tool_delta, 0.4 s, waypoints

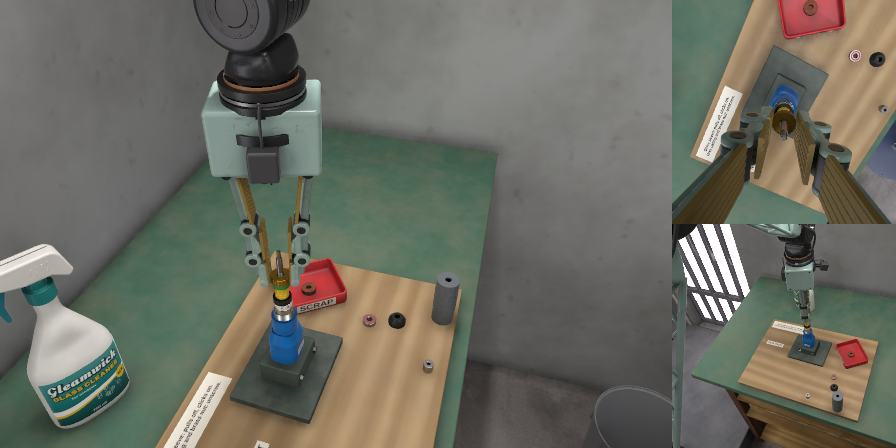R -76 482 524, 0 100 0, 100 0 2, 26. Camera 727, 0 62 78, 100 0 0

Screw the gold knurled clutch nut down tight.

R501500500500500526494
